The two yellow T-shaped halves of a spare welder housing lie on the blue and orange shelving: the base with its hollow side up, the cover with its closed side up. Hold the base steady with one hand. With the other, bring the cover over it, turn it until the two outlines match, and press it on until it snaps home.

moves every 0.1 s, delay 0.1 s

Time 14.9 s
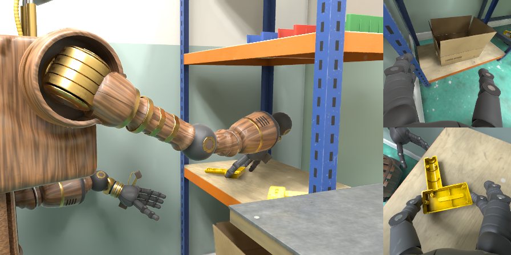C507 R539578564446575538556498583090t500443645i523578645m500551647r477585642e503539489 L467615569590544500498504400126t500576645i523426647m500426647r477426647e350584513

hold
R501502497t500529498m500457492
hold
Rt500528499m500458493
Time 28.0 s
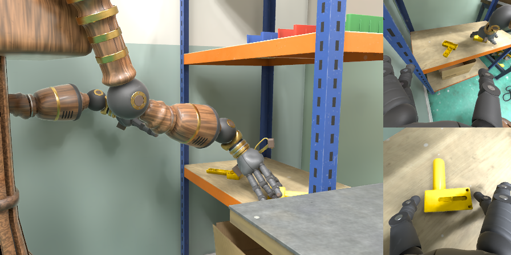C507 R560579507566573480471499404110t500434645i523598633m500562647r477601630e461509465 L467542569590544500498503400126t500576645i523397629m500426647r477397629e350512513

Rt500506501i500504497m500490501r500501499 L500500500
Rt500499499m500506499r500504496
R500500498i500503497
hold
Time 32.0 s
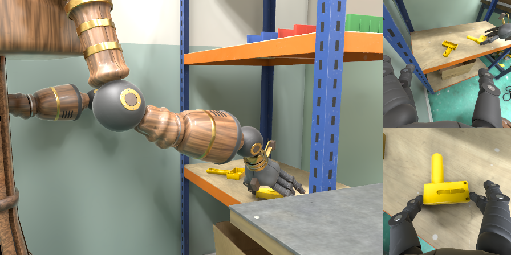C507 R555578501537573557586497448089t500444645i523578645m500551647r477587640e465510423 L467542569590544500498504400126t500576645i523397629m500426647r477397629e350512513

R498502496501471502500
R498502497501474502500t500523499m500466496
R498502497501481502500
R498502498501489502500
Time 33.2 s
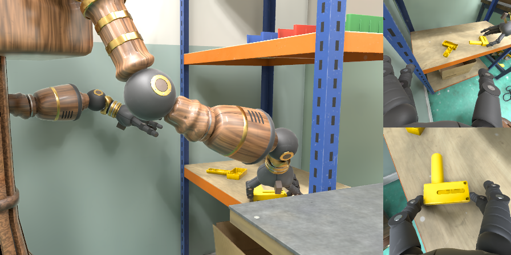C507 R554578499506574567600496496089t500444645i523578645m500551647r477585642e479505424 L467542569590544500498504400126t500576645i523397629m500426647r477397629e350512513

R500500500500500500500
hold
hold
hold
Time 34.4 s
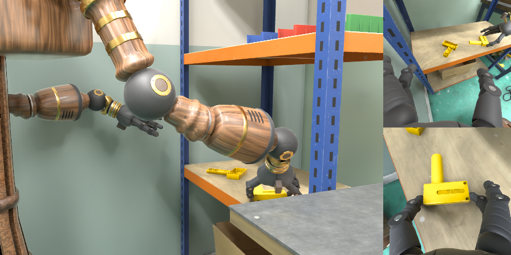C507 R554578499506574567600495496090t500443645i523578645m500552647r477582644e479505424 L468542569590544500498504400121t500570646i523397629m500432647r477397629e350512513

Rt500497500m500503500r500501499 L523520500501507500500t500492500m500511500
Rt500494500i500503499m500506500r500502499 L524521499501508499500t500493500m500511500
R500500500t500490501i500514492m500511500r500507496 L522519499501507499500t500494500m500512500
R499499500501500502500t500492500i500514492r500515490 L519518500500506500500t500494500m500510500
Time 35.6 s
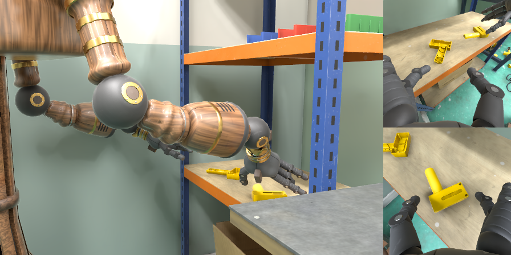C507 R552571500529571564592498461114t500433645i523602630m500565647r477599633e464508416 L492563568587543477471507404076t500551646i523397629m500458647r477397629e378514532

R498499503502526498500r500504496 L535509505502507507500t500497500i500499499m500499500r500499499
R500500503501526498500 L532507504502505508500t500499500i500497497m500498500r500497497
R502499504501526497500r500502498 L528506502503504509500i500496496r500496496
R503499503501526497500 L521504500502503507500
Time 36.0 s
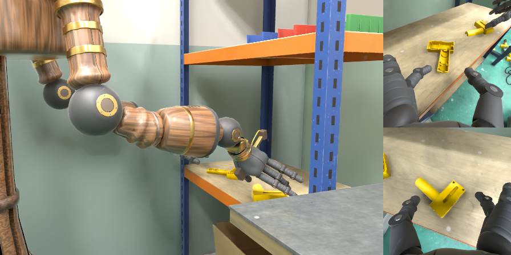C507 R551570501557568546565498424114t500433645i523602629m500565647r477602630e452512422 L508568570580550468460506409069t500546645i523400632m500459647r477400632e395509542

R502498503501526498500 L512501499501501505500i500496497r500496497
R504498503500527498500 L506501499501500503500i500498498r500498498
R505500503500528497500 L504501499i500497497r500497497
R505500503500526497500 Li500499499r500499499
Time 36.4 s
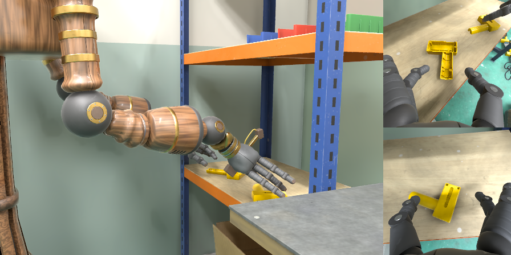C507 R552570502572566522531497405114t500433645i523602629m500565647r477602629e445515436 L514569570575557467457505410072t500546645i523398630m500456647r477398630e403505545

R503499502499520498500
R502498502499514499500
R501499501500508499500
R500500501500504499500 L500499500
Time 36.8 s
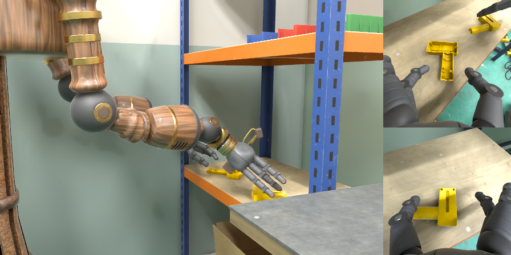C507 R554570503578563498501496400114t500433645i523602629m500565647r477602629e445514450 L514569570575557467457505410072t500546645i523397629m500456647r477397629e404505545

L500499501
hold
hold
hold
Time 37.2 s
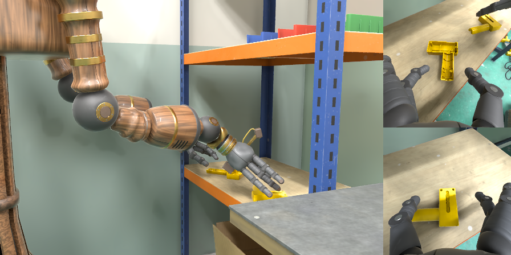C507 R554570503578562495497496400114t500433645i523602629m500565647r477602629e445514451 L514569570575557467457505410072t500546645i523397629m500456647r477397629e404505546

hold
hold
hold
hold
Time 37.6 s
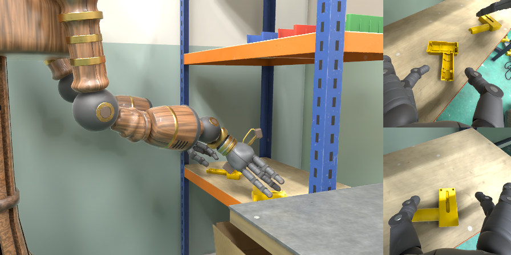C507 R555570503578563495497496400114t500433645i523602629m500565647r477602629e445514451 L515569570575557467457505410072t500546645i523397629m500456647r477397629e404505546

R500500499 L499500499
R500500501 L499500500500500500500
R500500501
Rt500505500m500495500 L500500501t500495500m500505500
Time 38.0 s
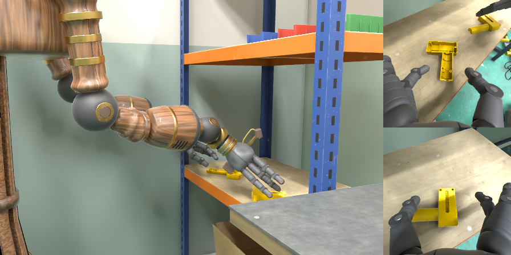C507 R554570503578562496497496400114t500433645i523602629m500565647r477602629e445514451 L514569570575557467457505410072t500546645i523397629m500456647r477397629e403505545

L500504501t500488500m500512500
Rm500495500 L500509501m500512500
R500500500t500503500m500495500 L500513500t500488500m500512500
Rm500495500 L501516499t500488500m500512500
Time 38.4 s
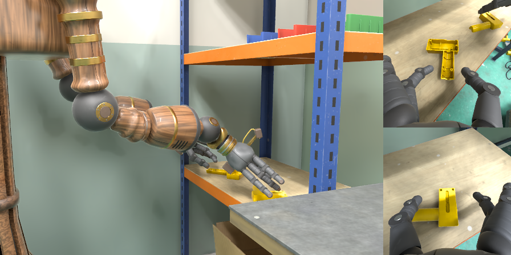C507 R555570503578562496497496400104t500438645i523602629m500560647r477602629e445514451 L514572570575557467457505410053t500537645i523397629m500466647r477397629e404504547

Rt500502500m500495500 L501515499t500488500m500512500
Rt500502500m500495500 L500512500t500488500m500511500
Rt500503500m500495500 L499508500t500495499i500501501m500507499r500501501
R500500500t500503500m500495500 L499504500t500486496i500505504m500519493r500505504
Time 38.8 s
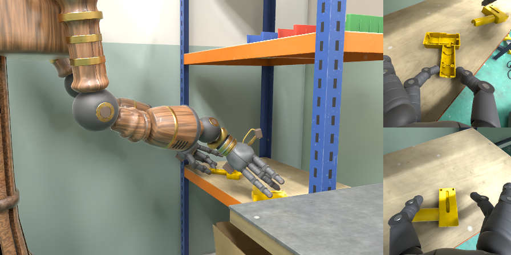C507 R555570503578562496497496400097t500440645i523602629m500555647r477602629e445514451 L515578570575557467457505410029t500525645i523397629m500478647r477397629e407502550

R500503500t500504500m500495500 Lt500497499i500501500m500504499r500501500
R500507500t500504500m500495500 L499499500t500493498i500503503m500509497r500503503
R501512500t500504500m500495500 Lt500488497i500506504m500515495r500506505
R502516500500500501500t500504500m500495500 Lt500486496m500520493r500506505
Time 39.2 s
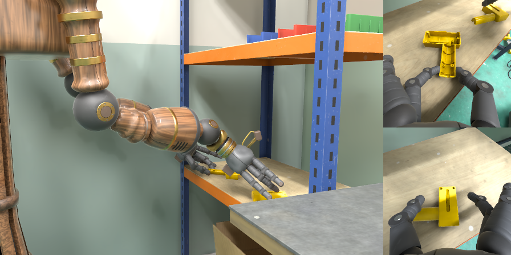C507 R554572503578562496497496400087t500444645i523602629m500549646r477602629e446514452 L514579570575557467457505410025t500523645i523400631m500480646r477400631e407502550

R502515500t500504500m500495500 Li500507505m500520492r500506505
R500511499t500504500m500495500 Lt500487495i500504503m500521492r500506505
R499507499t500504500m500495500 Lt500486495i500501501m500522491r500507505
R500504500t500504500m500495500 Lm500521492
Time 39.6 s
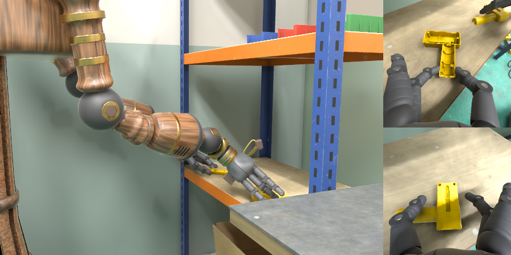C507 R555578503577563496497496400078t500448645i523602629m500544646r477602629e448514452 L515579570575557467457506410024t500522645i523411640m500480646r477405635e408501551

Rt500505500m500495500 Lt500487496i500500499m500520493
Rt500505500m500495500 Lt500488496r500507504
Rm500495500 Lm500519493r500507504
R499499501t500504500m500495500 Li500505503
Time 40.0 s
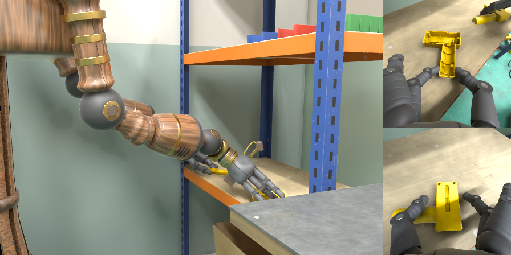C507 R555579503577563495497496400068t500452645i523602629m500538646r477602629e449514453 L515578570575557468457506410024t500522645i523412640m500480646r477408637e408502550

Rt500504500m500495500 L499501499t500489496i500507504m500518493r500507504
Rm500495500 L499501500r500507504
Rt500504500m500495500 Li500505502
Rt500505500m500495500 Li500504502r500507504
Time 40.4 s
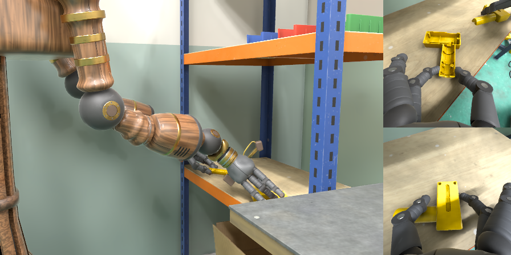C507 R555579503577563496498496400059t500456645i523602629m500533647r477602629e448514453 L515578570575557468457506410024t500522645i523418643m500480646r477411639e408502550

Rm500495500 Li500504501
Rt500505500m500495500 Li500503501r500507504
Rt500505500m500495500 L499502499
Rt500505500m500495500 L500502498
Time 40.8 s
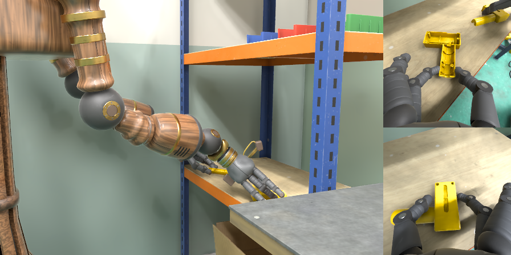C507 R555579503577563496498496400049t500460645i523602629m500527647r477602629e449514453 L515578571575557468457506410024t500522645i523422645m500480646r477412640e408502550

Rt500505500m500495500
Rt500505500m500495500
Rt500506499m500492498r500499501
Rt500516496i500495504m500477491r500496503
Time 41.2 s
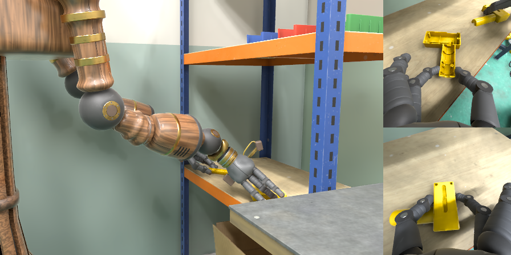C507 R555579503577563496498496400043t500463645i523602629m500525647r477602629e449514453 L515578571575557468457507410024t500522645i523423645m500480646r477412640e408502550

Rt500525492i500494505m500464482r500494505
R500498500t500527491i500494505m500462480r500494505
R499493502500499500500t500528491i500494505m500461480r500494505
R497483508500496500500i500494505r500494505 L498501498
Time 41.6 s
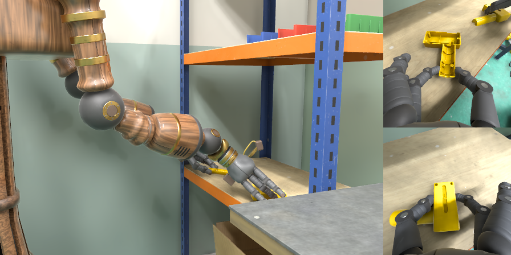C507 R555578503577563496498496400039t500466644i523597634m500523646r477597634e449514453 L515578571576557468457507410024t500522645i523423645m500480646r477412640e408502550

R495477517500491500500t500527492i500493505r500493505 L498501499
R492481531500484500500i500493505r500493504 Lr500507504
R490488541500478500500r500493504 L500502499
R490493545500476500500i500495503r500493504 L500502498
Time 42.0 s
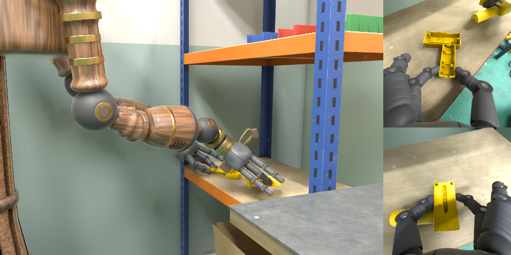C507 R552571511577563506512496401039t500466644i523590639m500523646r477590639e445514453 L514578571575557468457507410024t500522645i523423645m500480646r477414641e408502550

R490496546500475499500i500497502r500493504 L500502498
R489497547500474500500r500493504
R489497547500474500500i500498501r500494503
R489497547501475500500i500499500r500495502
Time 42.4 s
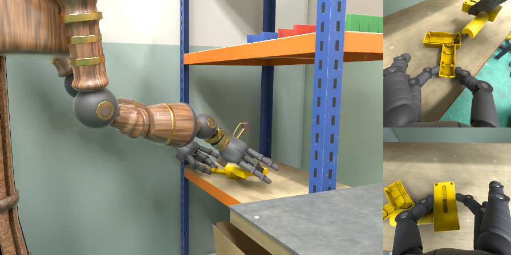C507 R547568534568563537551495414039t500466644i523586642m500523646r477581644e444513457 L515578571576557469457507410024t500522645i523423645m500480646r477414641e407502550

R489498547501475500500 L499502499
R489500544500476501500i500499500
R491501540500479501500i500497502
R493503533500483500500i500496502
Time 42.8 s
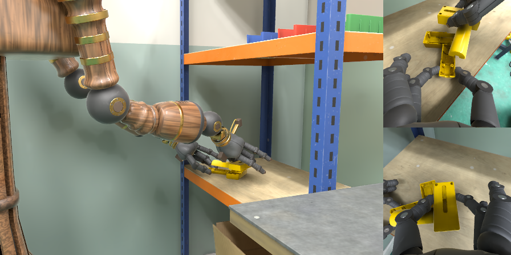C507 R542568554551563558577495437039t500466644i523584642m500523646r477577645e450512463 L515578571576557469457507410024t500522645i523423645m500480646r477414641e407502550

R495505524500487500500
R497506514500491501500
R499506507
R499503502500498500500i500498501
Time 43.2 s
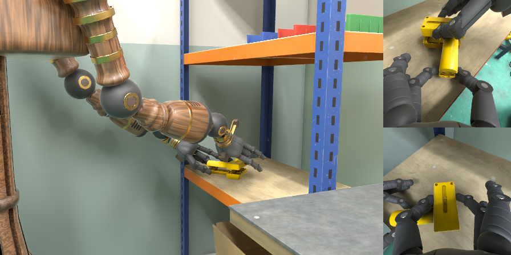C507 R540570563541563566587496451039t500466644i523581644m500523646r477577645e456509468 L515578571576557469457507410024t500522645i523423645m500480646r477414641e407502550

L500502498
L499502499
hold
hold
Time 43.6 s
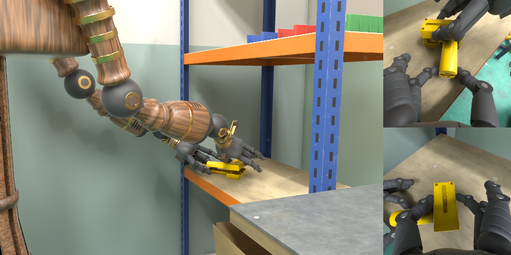C507 R540570564540563567587495452039t500466644i523579645m500523646r477577645e457509469 L515578570576557469457507410024t500522645i523423645m500480646r477414641e407502550

hold
R500501500
hold
R501500500 L500502498
hold
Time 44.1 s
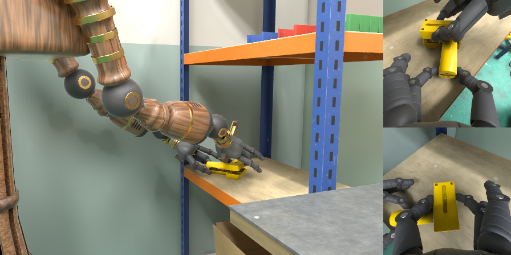C507 R540571564540563567587495452039t500466644i523579645m500523646r477577645e457509469 L515578571576557468457507410024t500522645i523423645m500480646r477414641e407502550

hold
hold
R500501500 L499502499
R499503501
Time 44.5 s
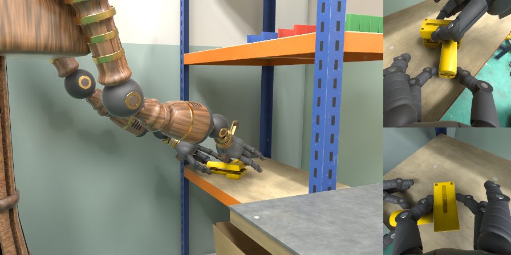C507 R540571564540563567587495452039t500466644i523579645m500523646r477577645e457509469 L515578571576557469457507410024t500522645i523423645m500480646r477414641e407502550

R499503501 L498502498
R500504501 L499502499
R501505500 L500502499
R501505499 L500502499
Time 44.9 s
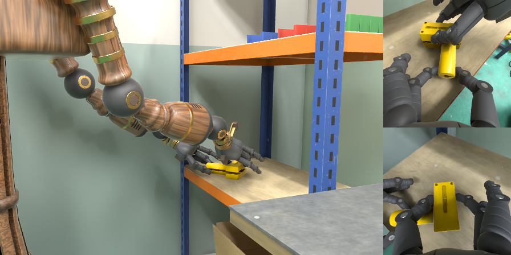C507 R539572565540563567587495452039t500466644i523579645m500523646r477577645e458508469 L514578571576557468457507410024t500522645i523423645m500480646r477414641e407502550

R501504499500499500500 L500502498
R500503500
R500504500
R499505500
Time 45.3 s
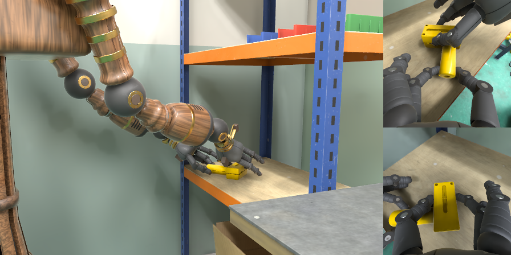C507 R540574564540563567588496452039t500466644i523579645m500523646r477577645e459508469 L515578571576557469457507410024t500522644i523423645m500480646r477414641e407502550

R499506499
R499508499
R499510499 L500502499
R499511499 L500502499
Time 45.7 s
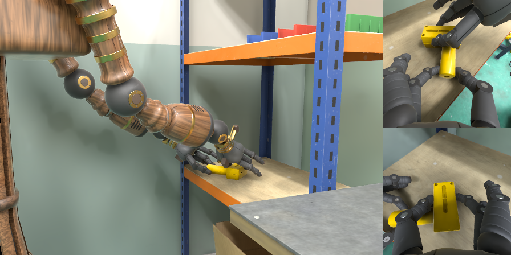C507 R540574564540562567588496452039t500466644i523579645m500523646r477577645e459508470 L515578570576557469457507410024t500522644i523423645m500480646r477414641e407502550

R499512498
R499513499
hold
L500502500
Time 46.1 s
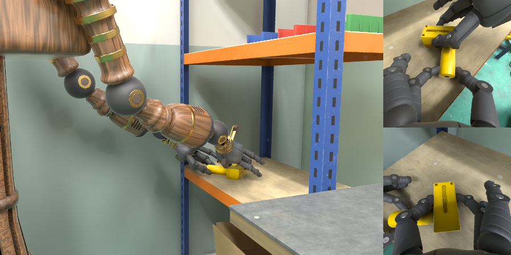C507 R540574565540562568588496452039t500466644i523579645m500523646r477577645e460508470 L515578570576557469457507410024t500522644i523423645m500480646r477414641e408502550

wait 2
R498509499
R498506499
R499504499
R499501499
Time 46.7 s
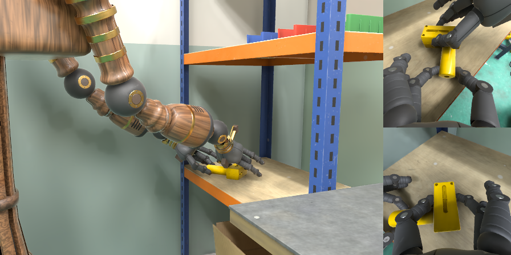C507 R540574565540562568588496452039t500466644i523579645m500523646r477577645e459508470 L515578570576557469457507410024t500522644i523423645m500480646r477414641e407502550

R500499499
R499498499
R499498499 L499501500
R500499500 L500501500
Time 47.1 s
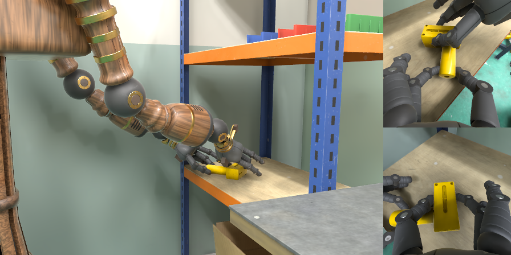C507 R539574564539563567588496453039t500466644i523579645m500523646r477577645e458508469 L514578570576557469457508410024t500522644i523423645m500480646r477414641e407502550

R501499500 L501502500m500519492
hold
Lm500520492
Lt500488496
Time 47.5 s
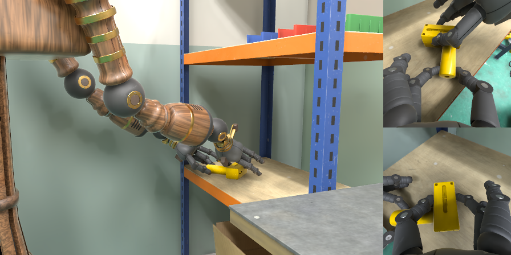C507 R539573564540563567588495452039t500466644i523579645m500523646r477577645e458508469 L514578570575557468457507410024t500522644i523423645m500481646r477414641e407502550

L500500500500500500500t500487496m500521492
hold
L500500500
hold
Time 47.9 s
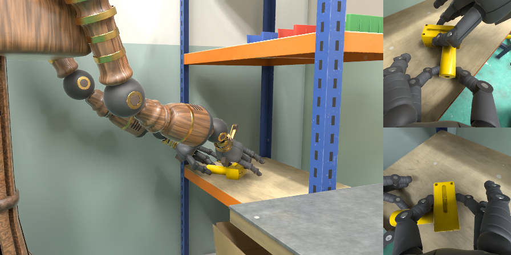C507 R540574564540563567588495452039t500466644i523579645m500523646r477577645e458508469 L515578570576558469457508410023t500522644i523423645m500481646r477415642e407503549

R500500501
L500500501500500500500
hold
R499500500
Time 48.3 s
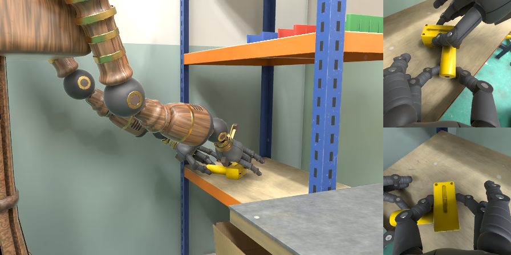C507 R540573564540563567588495452039t500466644i523579645m500523646r477577645e458508469 L515578570576557469457508410023t500522645i523423645m500481646r477416642e407502549

hold
Rt500521494m500470487 L500500500t500490497m500516494
R500502499t500507499m500489497 Lt500497499m500506498r500501501
R500503499t500499500m500501500 Lt500501500m500499500r500499500
R500502500t500498500m500502500 Lt500502500m500498500r500501500
